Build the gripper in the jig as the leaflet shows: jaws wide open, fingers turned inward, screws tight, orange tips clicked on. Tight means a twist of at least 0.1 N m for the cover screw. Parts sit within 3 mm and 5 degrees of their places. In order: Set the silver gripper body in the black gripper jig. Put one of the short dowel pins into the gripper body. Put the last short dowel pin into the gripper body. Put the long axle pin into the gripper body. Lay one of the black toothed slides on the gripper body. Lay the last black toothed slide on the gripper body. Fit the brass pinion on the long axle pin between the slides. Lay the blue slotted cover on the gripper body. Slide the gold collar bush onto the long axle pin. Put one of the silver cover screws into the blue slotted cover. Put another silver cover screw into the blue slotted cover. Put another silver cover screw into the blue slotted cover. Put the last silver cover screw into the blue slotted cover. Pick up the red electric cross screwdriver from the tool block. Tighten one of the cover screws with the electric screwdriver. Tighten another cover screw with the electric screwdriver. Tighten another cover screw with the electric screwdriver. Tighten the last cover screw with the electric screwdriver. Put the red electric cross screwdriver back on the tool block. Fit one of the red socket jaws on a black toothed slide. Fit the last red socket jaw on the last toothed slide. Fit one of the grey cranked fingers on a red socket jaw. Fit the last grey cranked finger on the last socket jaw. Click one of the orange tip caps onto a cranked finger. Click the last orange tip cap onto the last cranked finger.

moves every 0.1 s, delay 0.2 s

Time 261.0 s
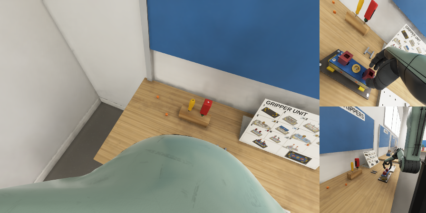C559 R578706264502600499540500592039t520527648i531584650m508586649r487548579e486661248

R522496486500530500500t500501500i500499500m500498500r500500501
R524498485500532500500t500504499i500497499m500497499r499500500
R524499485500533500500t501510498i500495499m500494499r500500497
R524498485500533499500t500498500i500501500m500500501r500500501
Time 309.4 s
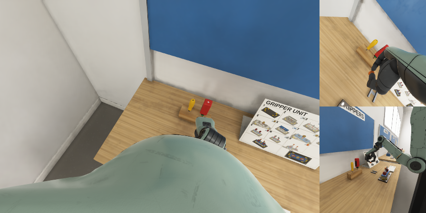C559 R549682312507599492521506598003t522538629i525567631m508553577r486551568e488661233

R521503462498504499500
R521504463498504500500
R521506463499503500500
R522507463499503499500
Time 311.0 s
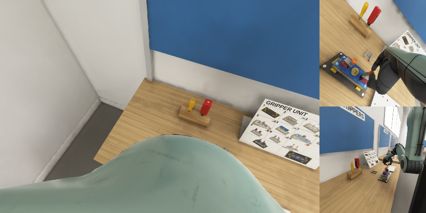C559 R575697266506599490533507594003t522538629i525567631m508553577r486551568e484661247

R500500500
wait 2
R500500500501500503500
R500500501501500505500
R500501501
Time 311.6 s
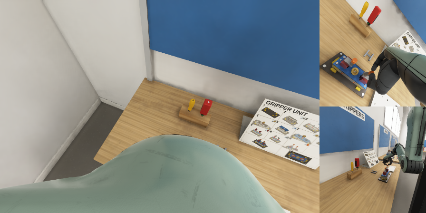C559 R575697266504599491533507594003t522538629i525567631m508553577r486551568e485661247

R500504501
R500506500
R499507500
hold
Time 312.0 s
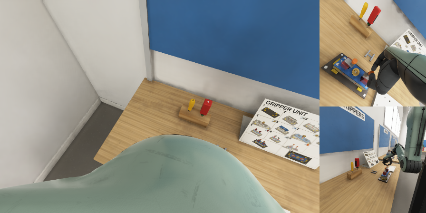C559 R575699266502600491533508594003t522538629i525567631m508553577r486551568e486661246

R500501500
hold
hold
R500502500
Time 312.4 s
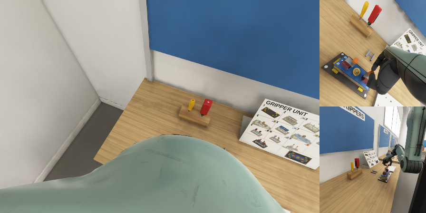C559 R575700266502600491533508594003t522538629i525567631m508553577r486551568e485661246

R500504500
R500505500
R500508500
R500510500
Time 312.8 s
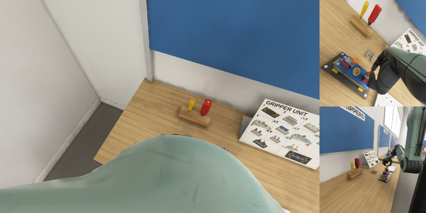C559 R575700266502600491533508594004t522537629i525566631m508553577r486551568e486661247

R500511500
R501511500
R501511500
R501511500
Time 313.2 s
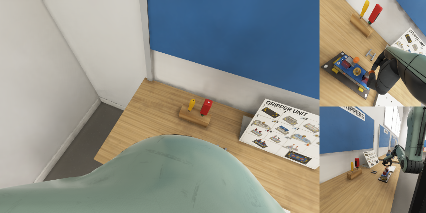C559 R575702267502600491533508594003t523538627i524568631m508553577r486551568e486661247

R501510500
R501506500
R501502500
R501499500
R501496500
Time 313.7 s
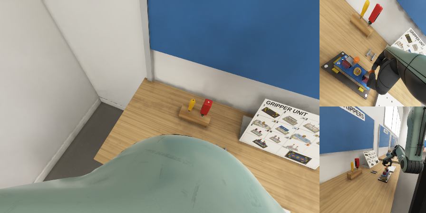C559 R575701266502600491533508594003t523538628i524568631m508553577r486551568e485661247

R501495500
R500495500
R500496500
hold
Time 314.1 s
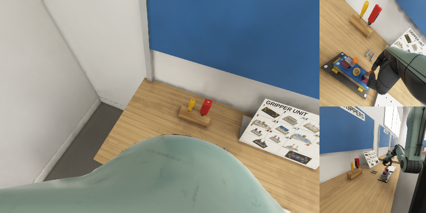C559 R575700266502600491533508594003t522538629i524567632m508553577r486551568e486661246

R500499500
hold
hold
R500502499501502501500
R500503499502503501500
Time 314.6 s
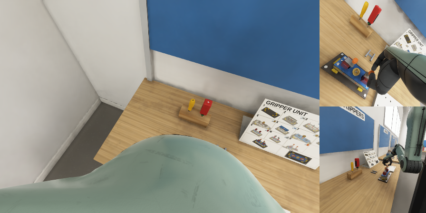C559 R575699266502600491533508594003t522538629i524567632m508553577r486551568e486661246

R500503499
R500503500
hold
hold
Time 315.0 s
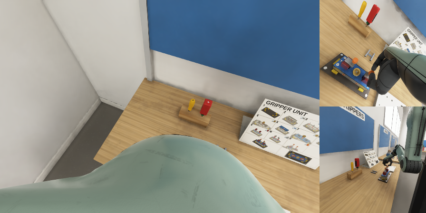C559 R575701266501600493535507593003t522538629i524567632m508553577r486551568e485661247

hold
Rt501508497i501493497m500501499r500501500
Rt500503499i500497499
Rt500499500i500501500m500499500r500499500
Rm500499501r500499500
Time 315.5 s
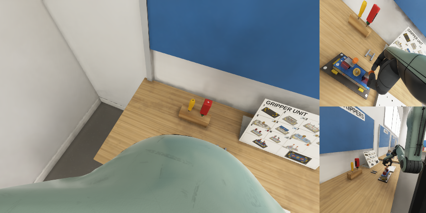C559 R575701266501600493535507593004t522538629i524567632m508554576r486551568e485661247

Rt500499500
Rt500498500i500501500
Rt500497500i499503500
Rt500495500i499507500m500500503r500499502
Ri499509499m500499507r500499506
Rt500499500m500500507r500498509
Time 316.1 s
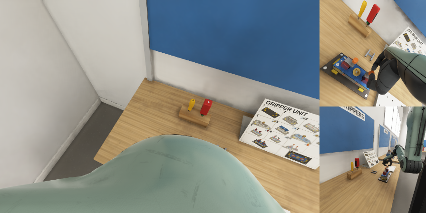C559 R575701266501600493535507593008t522535629i524570632m508553577r487550568e485661247

Rt500501500m500500507r500499507
Rt500503500m500500506r500500505
Rr500500503
Rm500500503
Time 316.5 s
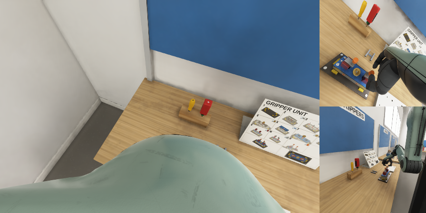C559 R575701266501600493535507593013t522533629i523578631m508553586r487548577e485661247

hold
Rt500499500i500501500r500500501
R500496500t500495500i499505500
R500491500t500492500i499508499
R500486500t500490500i499510499
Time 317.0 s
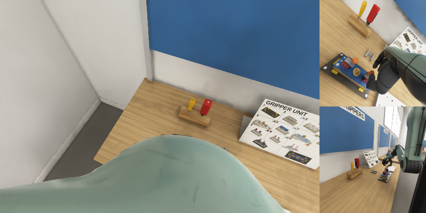C559 R575700266501600493535507593014t522533629i523580631m508552590r487548580e485661247

R500481500t498489505i498510505
R500470501t496489511i498507509
R501458503t497489515i498510515
R502454509t499492514i499506514
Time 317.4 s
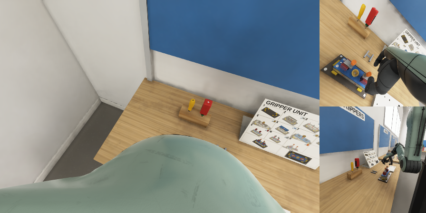C559 R575693266501600493535507593031t521522632i521591634m508552590r487548580e488662246

R502456515t503496508
R502468518t502499503i500502503
R502482519t502500501i500502501
R502492513t501499501
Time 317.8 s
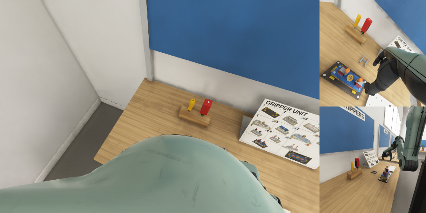C559 R575674271502600492535507593045t520512648i520599649m508552590r487548580e499663245

Rt500498500
Rt498499500
hold
hold
